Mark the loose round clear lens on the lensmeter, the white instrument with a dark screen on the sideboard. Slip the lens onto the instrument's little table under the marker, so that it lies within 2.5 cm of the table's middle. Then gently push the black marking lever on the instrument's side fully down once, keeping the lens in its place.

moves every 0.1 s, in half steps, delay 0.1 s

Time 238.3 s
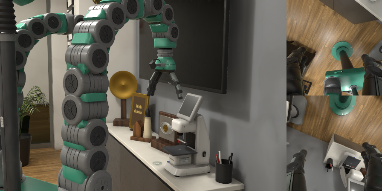C507 R522536562500600500425500567126t500425646i512574647m488574647e483460514 L442549628500600500575500433126t500575645i512426647m488426647e401466582

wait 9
R499502503
R497516520500504500500t500506500i500494500m500494500
R495532541502508499500t500512500i500489500m500489500
R490548562503512496500i500489500m500489500
R486558576503516496500t500510499i500490499m500490499
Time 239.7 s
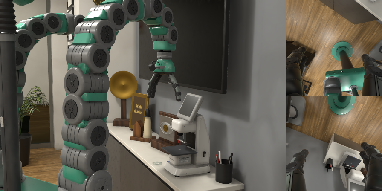C507 R522541569501600501428500570115t500433646i512566647m488566647e483462521 L442548628500600500575500433126t500575645i512426647m488426647e401466582

R486564580503516496500t500507500i500489500m500489500
R487566582504516495500t500506500i500489500m500489500
R484566581504516498500t500505500i500488500m500488500
R485566583505516497500t500506500i500489499m500489499
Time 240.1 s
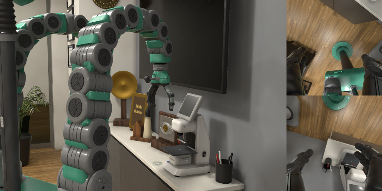C507 R519553584503600501436501577096t500441646i512555647m488555647e482467533 L442549628500600500575500433126t500575645i512426647m488426647e401466582

R486566580504516495500t500507500i500489495m500489495
R486566580504516495500t500508500i500488489m500488489
R487564582505518497500t500509499i500494493m500494493
R486564580505518497500t500509496i500496493m500496493
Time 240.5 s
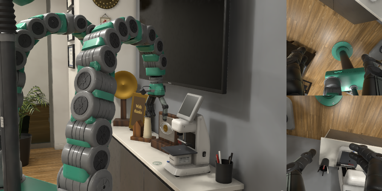C507 R516568603506600502447501585070t500450646i512538640m488538640e481478553 L442549628500600500575500433126t500575645i512426647m488426647e401466582

R487566582505516497500t500509492
R488564584504516495500t500508490
R485566583504516495500t500507498i500496498m500496498
R484566581504516495500t500499501i500500499m500500499
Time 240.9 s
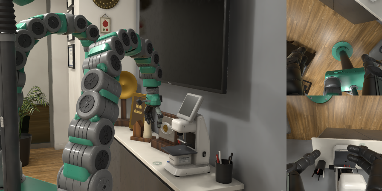C507 R514582621508600502458501591057t500462637i512536635m488536635e481490569 L442549628500600500575500433126t500575645i512426647m488426647e401466582

R487566582505516497500t500501497
R487564582505516497500t500503499i500498500m500498500
R486566580505516497500t500500498i500501501m500501501
R487564582507516496500t500500498
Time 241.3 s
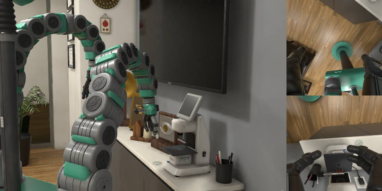C507 R511594636511599503468501595054t500463636i512535635m488535635e482500581 L442549628500600500575500433126t500575645i512426647m488426647e401466582

R487568582505516497500
R487564582505516497500
R488566579505516497500
R487564577505516497500
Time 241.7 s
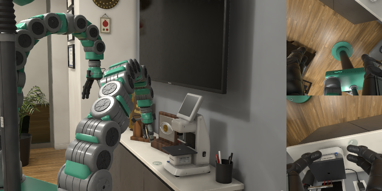C507 R508609656514599503481500598055t500463635i512535636m488535636e485521597 L442549628500600500575500433126t500575645i512426647m488426647e401466582

R494564574505514497500
R503564569505512497500e508580553
R514568560505510497500e504572550
R523570547504506498500e511578542
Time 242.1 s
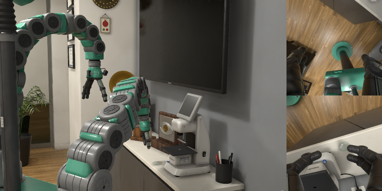C507 R507623671515599503491498600055t500463634i512535636m488535636e488540610 L442548628500600500575500433126t500575645i512426647m488426647e401466582

R538564534504504498500 L500500500
R546562523
R545550517
R537540510
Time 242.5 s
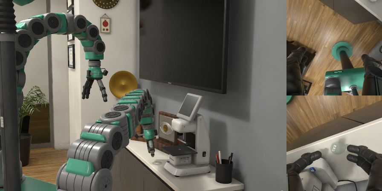C507 R516636678516599503494498600055t500463634i512535636m488535636e494557615 L442549628500600500575500433126t500575645i512426647m488426647e401466582

R523526506
hold
hold
hold
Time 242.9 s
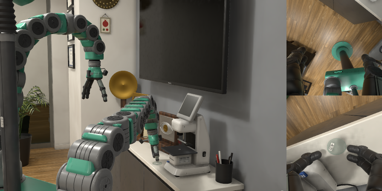C507 R520641679516599504493497600055t500463634i512535636m488535636e496560615 L442549628500600500575500433126t500575645i512426647m488426647e401466582

R504510503
R508520507
R508526507
R507524505
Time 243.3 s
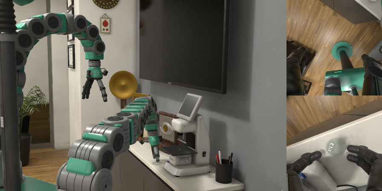C507 R521643679516599504493497600055t500463634i512535636m488535636e496563615 L442549628500600500575500433126t500575645i512426647m488426647e401466582

R503522501
R500514500
R500506500
hold
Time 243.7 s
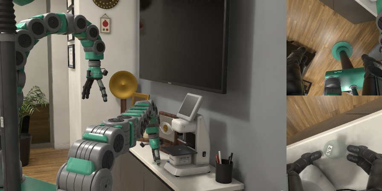C507 R521647680516599504493497600055t500463634i512535636m488535636e497568616 L442549628500600500575500433126t500575645i512426647m488426647e401466582

hold
R500504500t500502498
Rt500504499i500498499m500498499
R500506500t500506499i500496499m500496499
R500508500m500496499
Ri500496500
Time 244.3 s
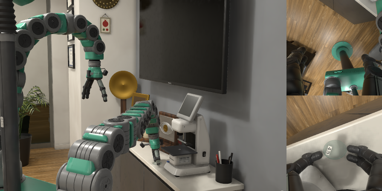C507 R521647680516599505493496600049t500467633i512534634m488533635e497568616 L442549628500600500575500433126t500575645i512426647m488426647e401466582

Rt500501500i500497500
Rt500501499m500499499
Ri500497500m500499499
Ri500497499m500498498
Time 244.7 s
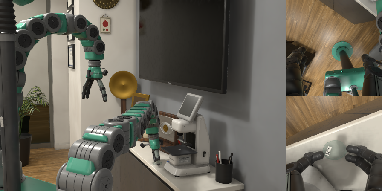C507 R521647680516599505493496600045t500470632i512533634m488531634e497568616 L442549628500600500575500433126t500575645i512426647m488426647e401466582

Rt500500499
Ri500498499m500500499
hold
Rm500501499
Rt500503497i500496497m500497497
hold
Rt500504498i500495498m500497498
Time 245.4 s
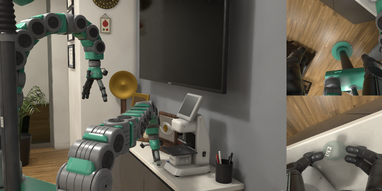C507 R521648680516599505493497600043t500470630i512532631m488528630e497568616 L442549628500600500575500433126t500575645i512426647m488426647e401466582

R500498500
R500494500t500505499m500498500
R500490500i500494499
R500486500
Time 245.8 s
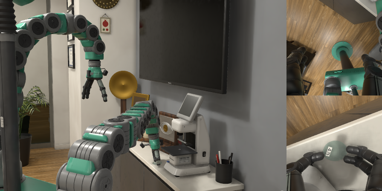C507 R521647680516599505493497600042t500470630i512533631m488526630e497568616 L442549628500600500575500433126t500575645i512426647m488426647e401466582

R500486500
R500488500
hold
hold
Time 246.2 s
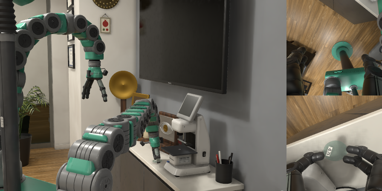C507 R521644680517599505493496600041t500471630i512533632m488526630e497566616 L442549628500600500575500433126t500575645i512426647m488426647e401466582

hold
R501474502499498498500
R504444503501496497500
R507416501503492496500
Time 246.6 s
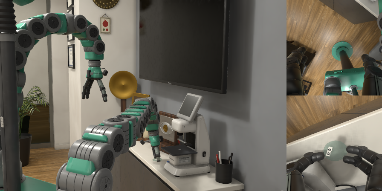C507 R521641680517598504492497600041t500471630i512533632m488526630e496566616 L442549628500600500575500433126t500575645i512426647m488426647e401466582

R511402494501490497500
R511404487500490496500
R515420476502492495500
R514436467503494494500e502410461
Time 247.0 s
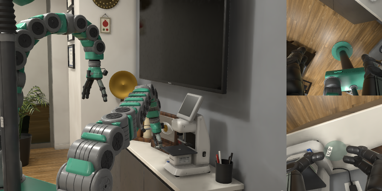C507 R524622678520598507485496599041t500471630i512533632m488526630e496550613 L442549628500600500575500433126t500575645i512426647m488426647e401466582

R518458457502494492500e499422455
R522476452502494492500
R524484447502494492500
R523490440502494490500
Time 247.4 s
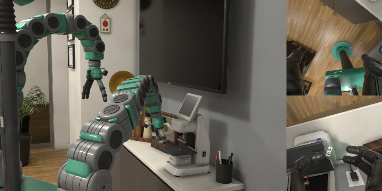C507 R528614669525596511480494598041t500471630i512533632m488526630e495532603 L442549628500600500575500433126t500575645i512426647m488426647e401466582

R526496434503494489500
R528502433505494488500
R530510432503496489500
R528514438502496492500
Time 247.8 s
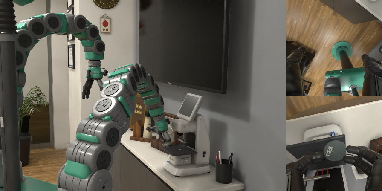C507 R534614655533593516475492596041t500471630i512533632m488526630e490520593 L442548628500600500575500433126t500575645i512426647m488426647e401466582

R521516455500498496500
R511514478
R506514490498500501500
R505510493498500501500
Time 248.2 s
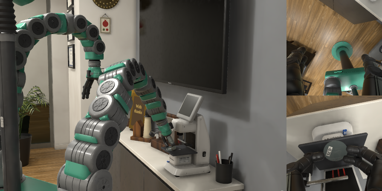C507 R538617647535592518473492596041t500471630i512533632m488526630e489517588 L442549628500600500575500433126t500575645i512426647m488426647e401466582

R503506496
hold
hold
hold
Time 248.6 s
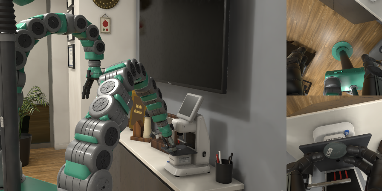C507 R538618647535592517473492596041t500471630i512533632m488526630e490518588 L442549628500600500575500433126t500575645i512426647m488426647e401466582

Rt500502499i500496499
Rt500501500i500499500
R500498500t500499500i500501501m500501500
Rt500498500i500502503m500502500
Rt500497500i500503504m500503500
